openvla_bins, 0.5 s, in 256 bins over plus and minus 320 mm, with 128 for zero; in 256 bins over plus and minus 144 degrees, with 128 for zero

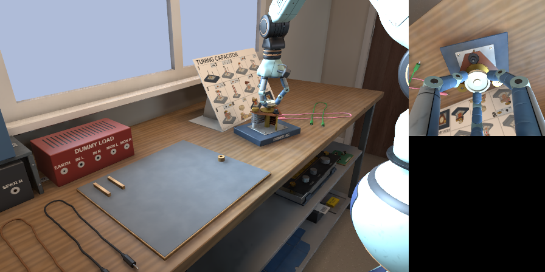R 233 -127 1020, 3 91 40, -98 -4 18, 41, tips 0 -28 146, 25 15 146, -25 15 146. Base. Camera 1234, -3 -91 -40

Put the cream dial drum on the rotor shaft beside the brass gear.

128 128 128 128 128 128 93 128 116 133 142 136 135 115 136 135 128 128 128
